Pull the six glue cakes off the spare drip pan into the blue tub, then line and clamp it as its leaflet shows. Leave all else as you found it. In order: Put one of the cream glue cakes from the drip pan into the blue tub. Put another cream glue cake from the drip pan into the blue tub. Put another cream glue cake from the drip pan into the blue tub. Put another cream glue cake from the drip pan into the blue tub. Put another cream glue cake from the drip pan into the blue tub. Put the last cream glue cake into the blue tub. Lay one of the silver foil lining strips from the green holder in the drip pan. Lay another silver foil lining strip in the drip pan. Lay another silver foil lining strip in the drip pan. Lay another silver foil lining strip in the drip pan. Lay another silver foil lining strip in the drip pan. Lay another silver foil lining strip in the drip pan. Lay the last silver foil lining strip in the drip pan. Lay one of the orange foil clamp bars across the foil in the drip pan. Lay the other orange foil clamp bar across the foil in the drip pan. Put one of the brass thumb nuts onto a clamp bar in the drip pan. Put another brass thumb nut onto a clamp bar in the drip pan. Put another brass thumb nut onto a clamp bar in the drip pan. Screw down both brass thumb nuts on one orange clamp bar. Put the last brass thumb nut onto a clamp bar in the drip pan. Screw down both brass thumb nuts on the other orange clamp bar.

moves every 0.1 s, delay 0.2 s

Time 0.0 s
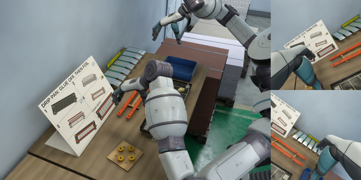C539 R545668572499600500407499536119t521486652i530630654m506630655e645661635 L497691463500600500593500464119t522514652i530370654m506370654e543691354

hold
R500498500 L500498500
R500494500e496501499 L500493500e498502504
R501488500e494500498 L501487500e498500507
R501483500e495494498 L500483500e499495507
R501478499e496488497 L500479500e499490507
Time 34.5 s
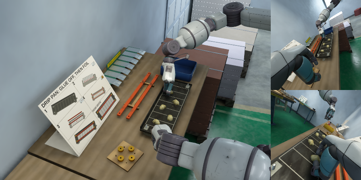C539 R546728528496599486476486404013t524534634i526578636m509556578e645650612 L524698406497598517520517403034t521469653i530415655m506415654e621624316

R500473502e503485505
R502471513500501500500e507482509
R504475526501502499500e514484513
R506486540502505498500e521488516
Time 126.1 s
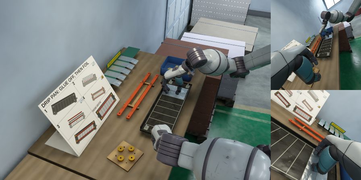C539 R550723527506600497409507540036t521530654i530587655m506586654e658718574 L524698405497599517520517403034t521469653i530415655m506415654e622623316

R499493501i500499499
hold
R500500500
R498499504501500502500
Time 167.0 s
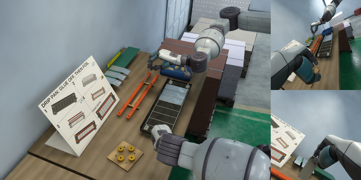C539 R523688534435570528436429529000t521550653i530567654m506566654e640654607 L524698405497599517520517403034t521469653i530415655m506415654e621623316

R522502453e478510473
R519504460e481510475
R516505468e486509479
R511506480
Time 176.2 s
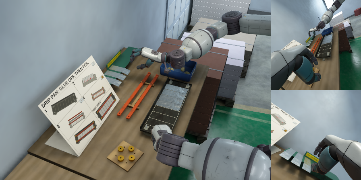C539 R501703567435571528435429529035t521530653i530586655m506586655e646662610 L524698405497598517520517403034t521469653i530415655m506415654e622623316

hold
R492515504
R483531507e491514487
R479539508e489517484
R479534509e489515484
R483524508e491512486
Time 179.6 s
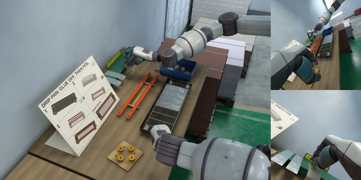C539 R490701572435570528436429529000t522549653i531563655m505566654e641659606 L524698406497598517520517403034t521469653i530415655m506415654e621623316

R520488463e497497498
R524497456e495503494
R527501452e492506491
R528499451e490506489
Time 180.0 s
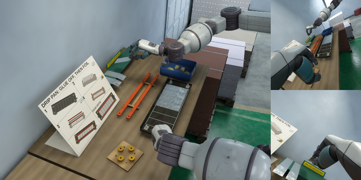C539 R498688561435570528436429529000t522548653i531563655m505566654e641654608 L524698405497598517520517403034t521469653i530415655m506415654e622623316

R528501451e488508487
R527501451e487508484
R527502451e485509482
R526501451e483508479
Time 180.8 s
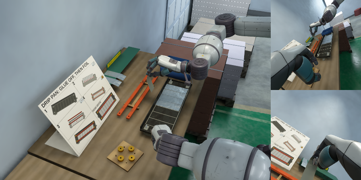C539 R521688519435570528436429529000t522548653i531563655m505567654e631660596 L524698405497599517520517403034t521469653i530415655m506415654e621623316

R518504460e483509473
R514505469e488508477
R509506481
R506508490
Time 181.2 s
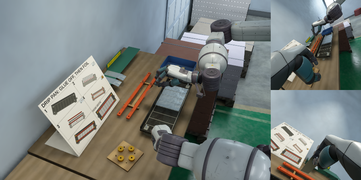C539 R530689499435571528436429529000t522548653i531563655m505567654e623664584 L524698405497599517520517403034t521469653i530415655m506415654e621623316

R505511495
R503510497
R501506499
R500502500
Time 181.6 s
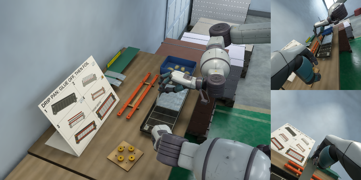C539 R533692493435571528436429529000t522548653i531563655m505567654e622668580 L524698405497598517520517403034t521469653i530415655m506415654e621623316

hold
hold
hold
R498508501497502501500
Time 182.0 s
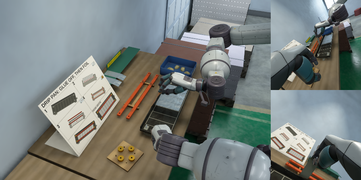C539 R533694493435571528436429529000t522548653i531563655m505567654e622669579 L524698405497598517520517403034t521469653i530415655m506415654e622623316

R498516502495505502500e501514494
R503519499495504500500e502514494
R510517496496502497500e503512496
R516516493496501493500e504512497
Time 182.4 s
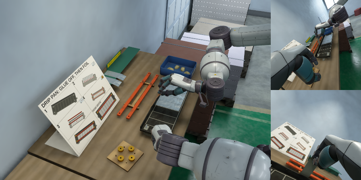C539 R533698494435571528437430534000t522548653i531563655m505567654e622672578 L524698405497599517520517403034t521469653i530415655m506415654e621623316

R518517492495500489500e504512497
R516515493494500487500e504511498
R514516494494500485500e504511498
R511515495494500484500e504510498
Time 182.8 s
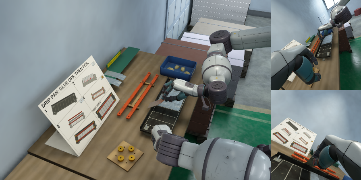C539 R539705491443578524432438539000t522548653i531563655m505567654e624677577 L524698405497598517520517403034t521469653i530415655m506415654e622623316

R509514496493500484500e504509498
R507514497493500483500e504508498
R505513499493500483500e503508498
R503512499493500484500e502507498
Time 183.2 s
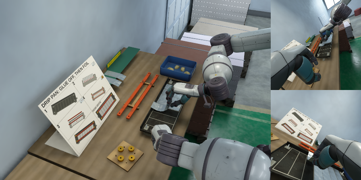C539 R545713488462591515420459545000t522548653i531563655m505567654e626682576 L524698405497598517520517403034t521469653i530415655m506415654e622623316

R501512499493500484500e502506497
R499510500493500483500e501505496
R500510500493500484500e501505496
R501512500494500487500e501506497
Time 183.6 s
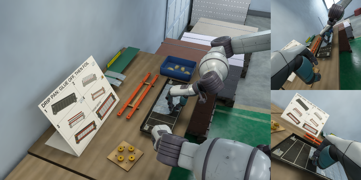C539 R548719487486599505413485548000t522548653i531563655m505567654e627685575 L524698405497598517520517403034t521469653i530415655m506415654e622623316

R500510500496500491500
R501508500498500495500
R501504499t502509498i499493498
R502504499t501503499i500498499m500499499
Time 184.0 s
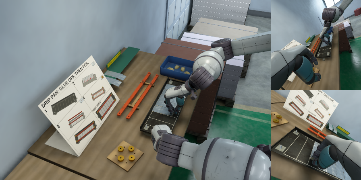C539 R548724487506600496412507548000t522548653i531564655m505567654e627687573 L524698405497598517520517403034t521469653i530415655m506415654e621623316

R503504498t500500499i500501500m500501500
R504503498t500500499i501505501
R504502498t500501499i500503500m500502500
R505501498t500501499i500504500
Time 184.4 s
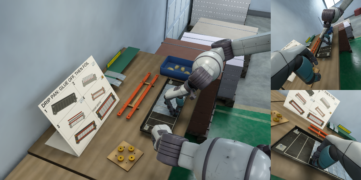C539 R549724487507600495413508548000t521546654i530563655m505567654e628688573 L524698405497598517520517403034t521469653i530415655m506415654e621623316

R506501497t500499499i500504499m500504500
R506501497t500495500i500512500m500507501
R507502497t500489500i500518498m500509501
Rt500483500i500522497m500511500
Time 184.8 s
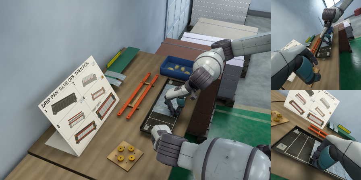C539 R549724486506600495413508548002t521545653i530565656m505569654e628688573 L524698405497598517520517403034t521469653i530415655m506415654e621623316

Rt500482500i499522497m500510500
Rt500491500i499513499
Rt500501500i499504500m501504501
Rt500505501i500493503
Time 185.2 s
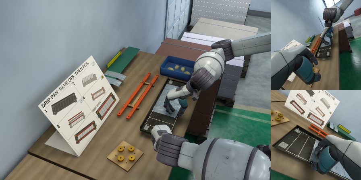C539 R551724485507600496413508548033t521531653i530588652m505580654e628688573 L524698405497598517520517403034t521469653i530415655m506415654e622623316

Ri500490503
Ri500489502m500501501
R503503499500499499500t500497500i500495500m500503500
R508503496499497498500
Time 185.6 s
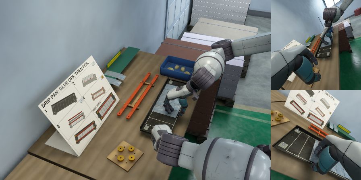C539 R551723486506600496413508548034t521532653i530589655m506584654e628688573 L524698405497598517520517403034t521469653i530415655m506415654e622623316

R511502495499495497500i500501500
R513501495499494497500t500499500m499500500
R504501498499495497500i500501500
R486501506e497492502
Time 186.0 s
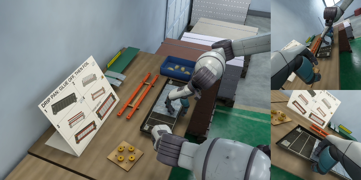C539 R554723484508600495411509545035t521530653i530585655m506587655e628689574 L524698405497598517520517403034t521469653i530415655m506415654e621623316

R472502511500499499500e495489501
R466501514501500501500e494490500
R466501514501500503500e495493500
R467501515502500505500i501504501e496493501
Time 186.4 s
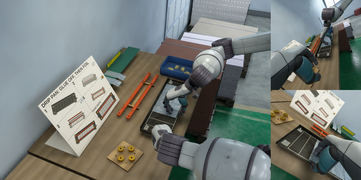C539 R549723486511599495409512540035t521530653i530584654m505586655e628686575 L524698405496598517520517403034t521469653i530415655m506415654e622623316

R472494513502500505500i501505501m501500500e496491501
R481479508e494487501
R490473504i500501500e494486501
R497484501500500501500i499499500
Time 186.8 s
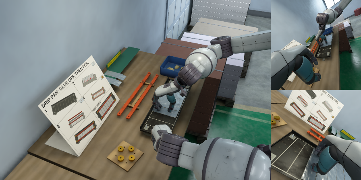C539 R536723492506600498409506540036t521530653i530586655m506586655e625682575 L524698405497598517520517403034t521469653i530415655m506415654e622623316

R500497500
hold
hold
hold
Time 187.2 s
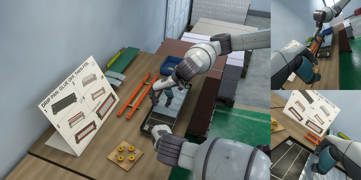C539 R533716493505600498409505540036t521530653i530587655m506586654e624679575 L524698405497598517520517403034t521469653i530415655m506415654e622623316

R496497507503500507500
R492493514506500514500
R491492518507500516500
R491493518507500516500
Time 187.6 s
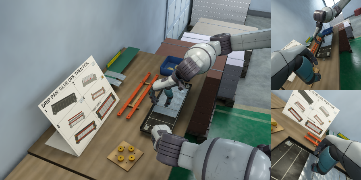C539 R532715495501600500409501540036t521530653i530586655m506586654e624679576 L524698405497598517520517403034t521469653i530415655m506415654e622623316

R491494517507500516500e508497515
R491494516507500516500e507496514
R491493516507500517500e508498513
R491494517507500517500e509501512
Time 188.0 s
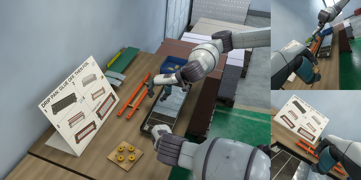C539 R527711503477597510412475539036t521530653i530586655m506586654e628677582 L524698405497598517520517403034t521469653i530415655m506415654e622623316

R491494518507500516500e509501511
R491495517507500516500e508501510
R489495518506500516500
R487496520506500514500
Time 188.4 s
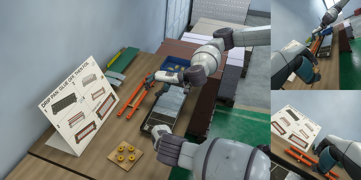C539 R522708511454587520421450535036t521530653i530586655m506586654e631677587 L524698405497598517520517403034t521469653i530415655m506415654e622623316

R484496526505500511500
R481498531503500508500e508495513
R476499537e507491514
R473499540501500502500e507490513
